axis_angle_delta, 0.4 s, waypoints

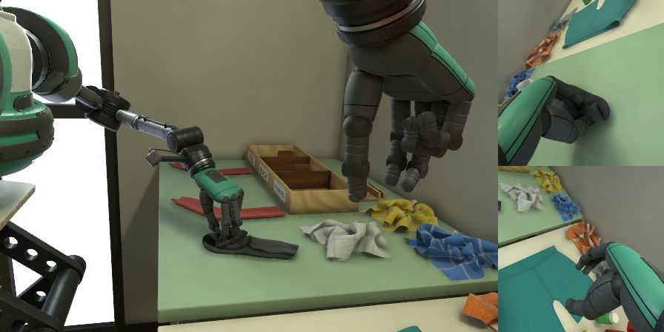R 503 -380 278, -1 1 -100, 89 45 0, 49, tips 15 15 125, 23 79 126, 6 79 126, -10 40 66, -22 39 59. L 433 70 22, 9 -12 -99, -59 79 -15, 2, tips 17 -41 122, 25 -59 125, 6 -58 124, -10 -43 56, -22 -41 51. Base. Camera 312 -685 377, 22 94 -26, 98 -21 4

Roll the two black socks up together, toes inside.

right position: 0.0 0.0 0.0; thumb: 0.0 0.0 0.0; middle: 0.0 0.0 0.0; ring: 0.0 0.0 0.0; little: 0.0 -0.1 -0.1
left position: 0.2 -0.2 1.1; rotation: 0.75 0.63 0.20 8.7; gripper: 0.0; thumb: 0.1 -2.2 -1.0; index: -0.3 1.4 -0.5; middle: -0.1 1.1 -0.5; ring: 0.0 0.0 0.0; little: 0.1 0.1 0.1
base: 0.0 0.0 0.0
